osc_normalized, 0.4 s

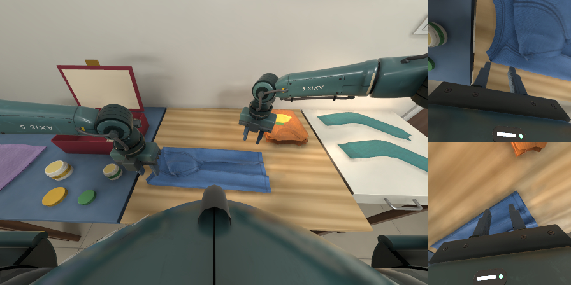R 481 -145 884, 0 -1 -100, -42 -91 1, 39. L 343 212 877, 0 0 -100, -3 -100 0, 39. Base. Head 0 49. Camera 107 0 1288, 66 0 -75, 0 -100 0

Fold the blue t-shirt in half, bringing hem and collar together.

[0.000, 0.000, 0.000, 0.000, 0.000, 0.000, 0.30, 0.087, -0.134, 0.001, 0.002, 0.001, -0.092, 0.30, -0.023, 0.011, 0.082, 0.000, 0.000]
